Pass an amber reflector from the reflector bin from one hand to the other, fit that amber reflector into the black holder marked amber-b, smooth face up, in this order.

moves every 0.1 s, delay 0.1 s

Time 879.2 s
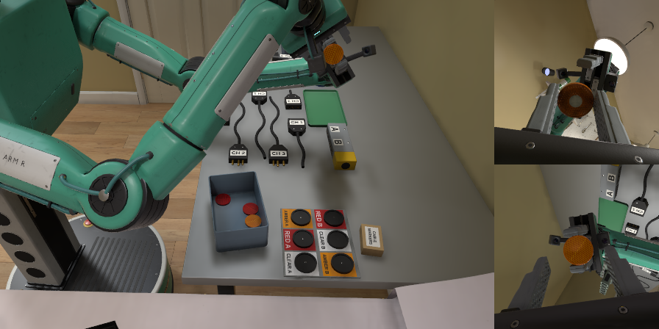C542 R542579420547567557420559497050e457599344 L547583427482442420450435558039e466631488

R506511509
R506510508
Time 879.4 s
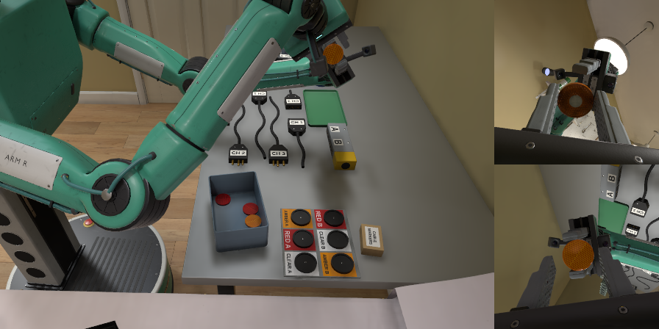C542 R544581422547567557420559497048e457600345 L547583427482442420450435558039e466631488

R504508507
R503505506 L498499500
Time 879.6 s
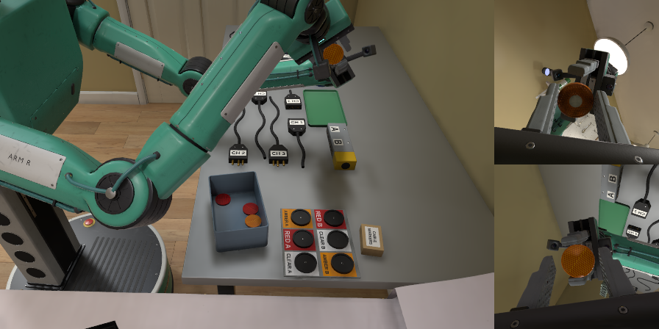C542 R545584423547567557420559497048e457601347 L547583427482442420450435558039e466631488

R501502505
R500501504
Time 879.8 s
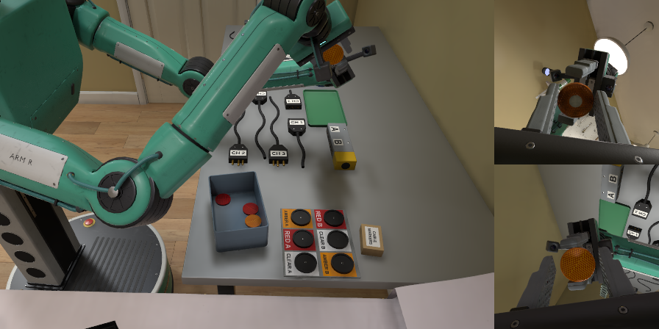C542 R546585424547567557420559497048e458601348 L547583426482442420450435558039e466631488

hold
hold
